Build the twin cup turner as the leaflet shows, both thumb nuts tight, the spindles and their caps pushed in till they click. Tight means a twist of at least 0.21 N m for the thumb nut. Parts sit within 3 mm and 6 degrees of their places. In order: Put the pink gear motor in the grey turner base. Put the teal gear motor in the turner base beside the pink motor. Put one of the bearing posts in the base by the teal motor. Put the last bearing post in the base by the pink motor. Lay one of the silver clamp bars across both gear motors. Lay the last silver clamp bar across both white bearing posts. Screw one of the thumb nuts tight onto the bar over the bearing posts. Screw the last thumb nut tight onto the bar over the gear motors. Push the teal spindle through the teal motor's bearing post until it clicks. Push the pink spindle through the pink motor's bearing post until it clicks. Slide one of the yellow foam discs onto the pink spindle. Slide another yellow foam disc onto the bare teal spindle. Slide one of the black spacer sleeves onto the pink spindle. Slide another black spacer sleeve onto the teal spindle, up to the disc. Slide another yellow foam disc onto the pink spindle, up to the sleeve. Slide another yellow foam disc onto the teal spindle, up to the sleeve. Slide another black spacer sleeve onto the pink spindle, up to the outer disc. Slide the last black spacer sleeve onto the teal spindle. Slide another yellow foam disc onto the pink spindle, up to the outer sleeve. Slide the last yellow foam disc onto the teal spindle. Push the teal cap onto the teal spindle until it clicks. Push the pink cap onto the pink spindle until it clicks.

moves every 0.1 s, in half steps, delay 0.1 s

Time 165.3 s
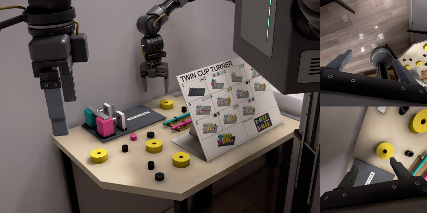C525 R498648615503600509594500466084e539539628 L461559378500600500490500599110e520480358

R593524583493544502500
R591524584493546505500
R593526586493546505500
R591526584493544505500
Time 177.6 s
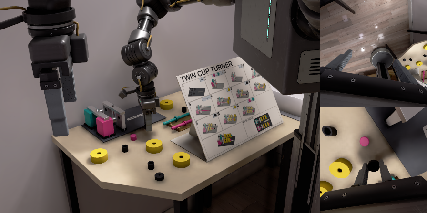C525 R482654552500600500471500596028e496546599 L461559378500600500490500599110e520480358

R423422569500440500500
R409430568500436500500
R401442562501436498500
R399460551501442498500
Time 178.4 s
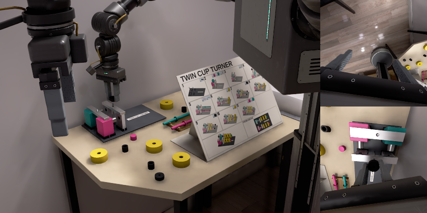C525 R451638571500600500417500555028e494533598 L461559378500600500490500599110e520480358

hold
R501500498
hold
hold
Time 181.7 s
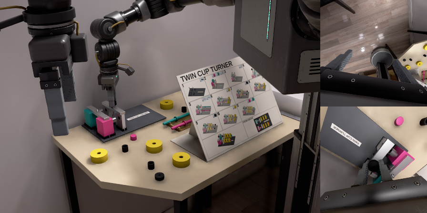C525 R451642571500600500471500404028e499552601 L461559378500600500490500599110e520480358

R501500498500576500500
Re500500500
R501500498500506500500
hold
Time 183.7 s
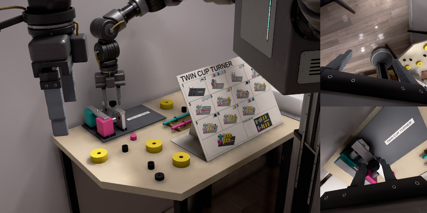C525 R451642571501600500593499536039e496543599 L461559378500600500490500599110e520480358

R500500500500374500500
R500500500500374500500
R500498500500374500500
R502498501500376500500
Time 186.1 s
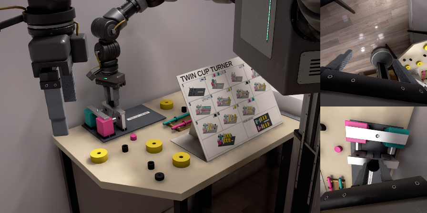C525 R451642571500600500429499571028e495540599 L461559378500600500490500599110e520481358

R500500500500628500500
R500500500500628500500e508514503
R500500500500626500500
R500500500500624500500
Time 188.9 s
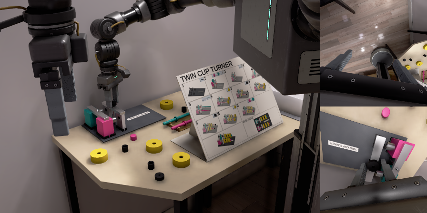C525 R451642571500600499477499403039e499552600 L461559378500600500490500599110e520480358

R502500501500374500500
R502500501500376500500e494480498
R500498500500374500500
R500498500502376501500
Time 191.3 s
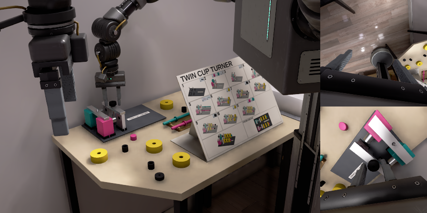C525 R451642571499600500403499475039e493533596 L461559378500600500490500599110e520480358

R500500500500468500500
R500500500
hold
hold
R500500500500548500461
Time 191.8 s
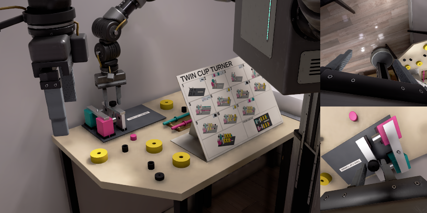C525 R451642571499600500407499462039e492533596 L461559378500600500490500599110e520480358

R500500500500596500500
R500500500500624500500
R500500500500626500500
R500500500500628500500
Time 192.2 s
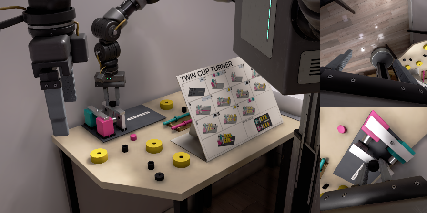C525 R451642571500600500403500525028e494537597 L461559378500600500490500599110e520480358

R500500500500626500500
R500500500500624500500e506514505
R500500500500626500500
R500500500500626500500
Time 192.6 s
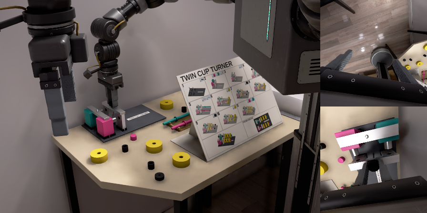C525 R451642571500600500457500590028e495540598 L461559378500600500490500599110e520480358

R500500500500626500500
R500500500500626500500
R500500500500626500500
R500500500500628500500e508516503
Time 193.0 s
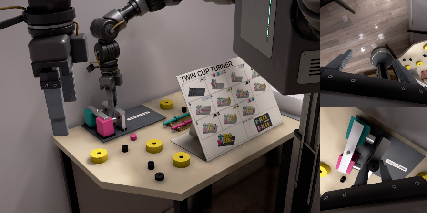C525 R451642571500600500542500591028e497545600 L461559378500600500490500599110e520480358

R501500498500626500500
R501500498500626500500
R501500498500624500500
R501500498500626500500e502510501
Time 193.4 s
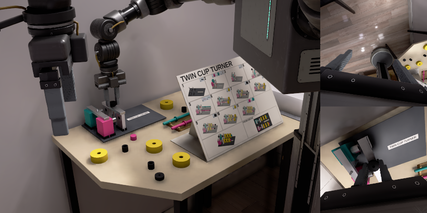C525 R451642571500600500597500525028e498548600 L461559378500600500490500599110e520480358

R501500498500626500500
R501500498500624500500
R498500499500626500500
R498500499500626500500e500508497
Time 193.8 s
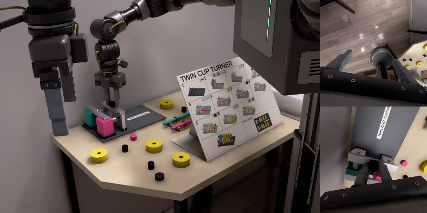C525 R451642571500600500582500442028e499551601 L461559378500600500490500599110e520480358

R498500499500626500500
R498500499500626500500e498500499
R498500499500624500500e502498501
R498500499500624500500
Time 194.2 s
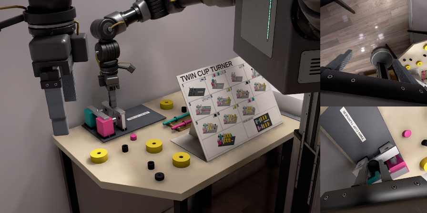C525 R451642571500600500508500400028e499551601 L462559378500600500490500599110e520480358

R498500499500618500500e503508500
R500500500500578500500
hold
R500500500500506500500
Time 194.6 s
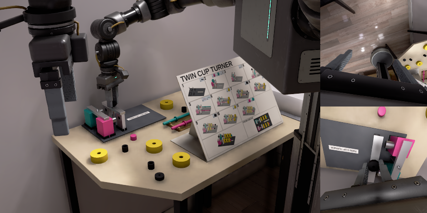C525 R451642571500600500444499417028e500553601 L462559378500600500490500599110e520480358

hold
hold
R498500499500492500511
R498500499500478500500
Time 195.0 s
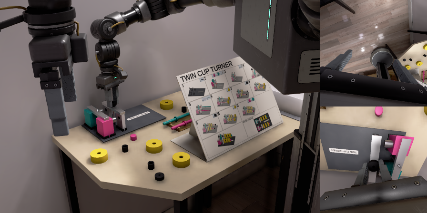C525 R451642571500600500445499416032e500553601 L462559378500600500490500599110e520480358

R500500500500440500500
R502500501500402500500e491482498
R502498501500380500500
R500498500500376500500
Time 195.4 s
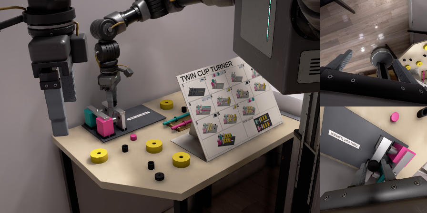C525 R451643571500600499500499400039e499550600 L461559378500600500490500599110e520480358

R500500500500376500500
R500500500500376500500
R500500500500376500500
R501500498500376500500e491478495
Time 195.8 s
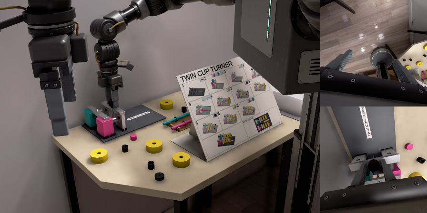C525 R451643571501600500576499435039e498547600 L461559378500600500490500599110e520480358

R500498500500374500500
R500498500500376500500
R500500500500376500500
R500500500500376500500
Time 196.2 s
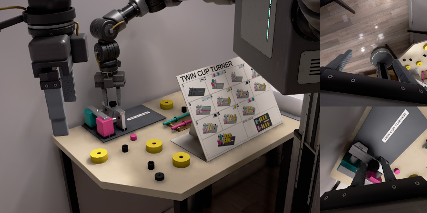C525 R451642571501600500599499516039e496544599 L461559378500600500490500599110e520480358

R502500501500374500500e495476496
R500498500499376502500
R500498500500374500500
R501500498500376500500
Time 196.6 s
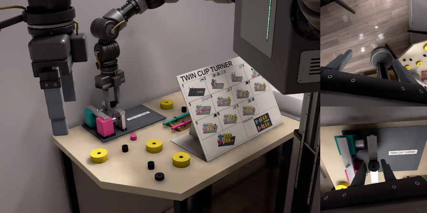C525 R451642571500600500551500586039e495540598 L461559378500600500490500599110e520480358

R500500500500376500500
R500500500500378500500e493478492
R500500500500376500500
R500500500499374502500e498488499
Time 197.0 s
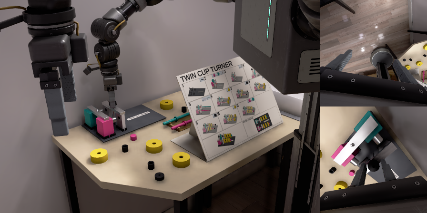C525 R451643571500600500467500595039e493536596 L461559378500600500490500599110e520480358

R500500500500376500500e502500501
R502498501500376500500e500502503
R500498500500376500500e500498500
R502500501500374500500e502498501
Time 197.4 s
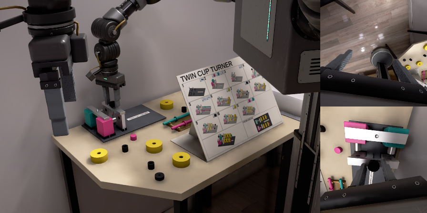C525 R451642571500600500407500537039e493535597 L461559378500600500490500599110e520480358

R500500500500374500500
R501500498500384500500
R498500499500426500500
R500500500500468500500
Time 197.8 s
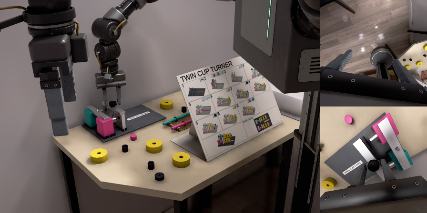C525 R451642571500600500407499463039e492534596 L461559378500600500490500599110e520480358

hold
hold
R500498500500550500461
R500498500500600500500
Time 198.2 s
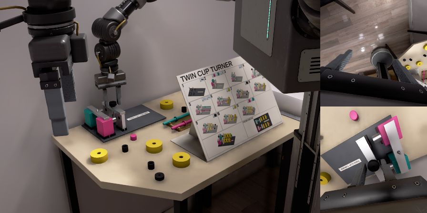C525 R451642571499600500405499470039e493534596 L461559378500600500490500599110e520480358

R500500500500626500500
R500500500500626500500
R500500500500626500500
R500502500500628500500
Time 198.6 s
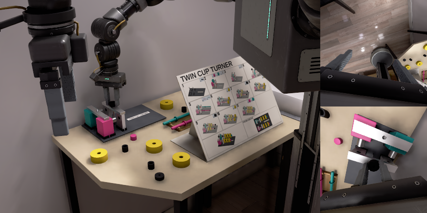C525 R451642571500600500416500554028e495539598 L461559378500600500490500599110e520480358

R500502500500626500500
R500502500500626500500e506514505
R500502500500628500500
R500502500500626500500
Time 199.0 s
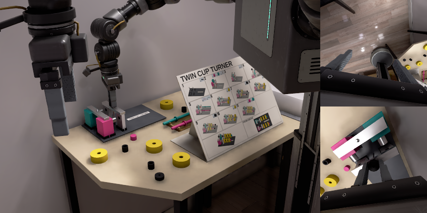C525 R451642571500600500488500599028e496542599 L462559378500600500490500599110e520480358

R500502500500626500500
R500500500500626500500
R500500500500628500500
R500502500500628500500e506516502
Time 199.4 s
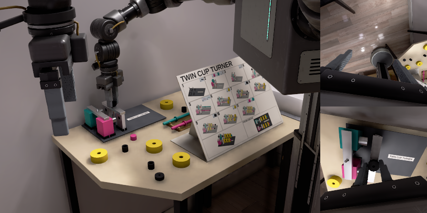C525 R451642571500600500569500572028e497546600 L461559378500600500490500599110e520480358

R500502500500626500500
R500502500500628500500
R500502500500628500500
R500500500500628500500
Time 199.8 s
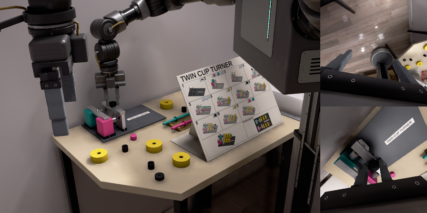C525 R451642571500600500600500493028e499550600 L461559378500600500490500599110e520480358

R500500500500628500500e504514501
R500500500500624500500e500506500
R500502500500626500500e500500500
R500502500500628500500
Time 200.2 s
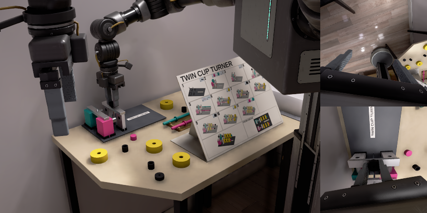C525 R451643571500600500558500418028e499552601 L462559378500600500490500599110e520480358

R500502500500626500500e498498499
R500500500500626500500
R500500500500628500500e500502500
R500500500500620500500
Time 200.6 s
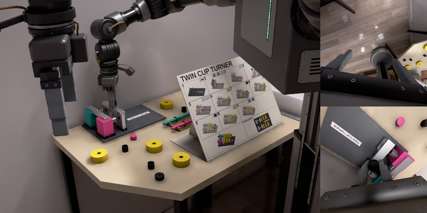C525 R451643571500600500474500404028e499552601 L461559378500600500490500599110e520480358

R500500500500578500500
R500500500500532500500
hold
hold
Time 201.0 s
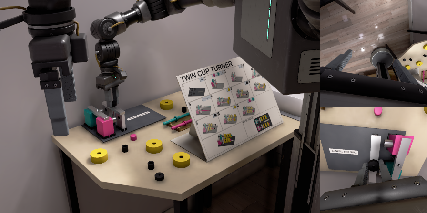C525 R451643571500600500442500418028e500553601 L461559378500600500490500599110e520480358

R500500500500492500511
R500500500500478500500
R500500500500440500500
R500500500500402500500
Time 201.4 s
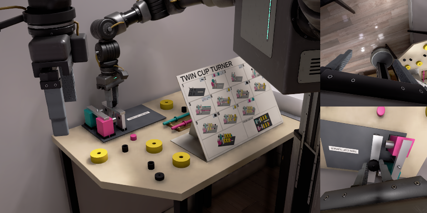C525 R451643571500600500459500409039e500553601 L461559378500600500490500599110e520480358

R501500498500382500500e491480498
R501500498500376500500
R500500500500376500500
R500500500500376500500
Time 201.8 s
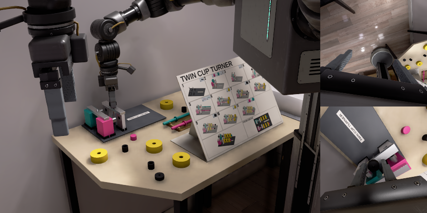C525 R451643571500600500541500409039e498549600 L461559378500600500490500599110e520480358

R500498500500376500500
R500498500500376500500
R500500500500374500500e489478494
R500500500500376500500
